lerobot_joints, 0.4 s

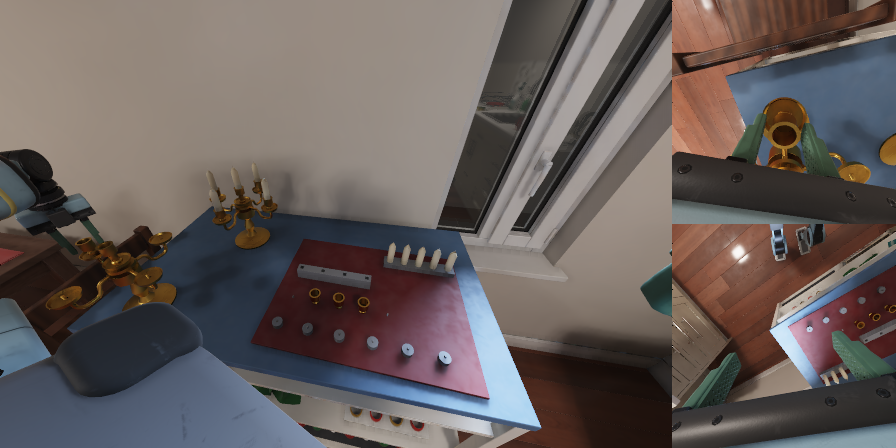R joints 139 34 -67 109 127 -115 88, 335 -147 480, 0 0 -100, 0 100 0, 110. L joints 84 96 -68 44 97 -91 -148, 217 836 197, 0 -5 -100, 99 -10 1, 42. Torso joints 450. Base. Head 30 36. Camera 164 44 589, 70 40 -59, 50 -87 0
{"right_j1.pos": 138.8, "right_j2.pos": 34.2, "right_j3.pos": -67.1, "right_j4.pos": 109.1, "right_j5.pos": 127.2, "right_j6.pos": -115.1, "right_j7.pos": 88.4, "right_grip.pos": 100, "left_j1.pos": 84.4, "left_j2.pos": 95.7, "left_j3.pos": -67.7, "left_j4.pos": 43.5, "left_j5.pos": 97.0, "left_j6.pos": -90.7, "left_j7.pos": -147.7, "left_grip.pos": 38, "t1.pos": 449.7, "forward.pos": 0.0, "left.pos": 0.0, "turn_left.pos": 0.0, "pan.pos": 30.1, "tilt.pos": 36.4}

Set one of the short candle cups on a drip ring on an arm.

{"right_j1.pos": 138.8, "right_j2.pos": 34.2, "right_j3.pos": -67.1, "right_j4.pos": 109.1, "right_j5.pos": 127.2, "right_j6.pos": -115.1, "right_j7.pos": 88.4, "right_grip.pos": 100, "left_j1.pos": 82.1, "left_j2.pos": 95.8, "left_j3.pos": -66.1, "left_j4.pos": 43.2, "left_j5.pos": 97.9, "left_j6.pos": -90.6, "left_j7.pos": -97.5, "left_grip.pos": 38, "t1.pos": 449.7, "forward.pos": 0.0, "left.pos": 0.0, "turn_left.pos": 0.0, "pan.pos": 30.1, "tilt.pos": 36.4}
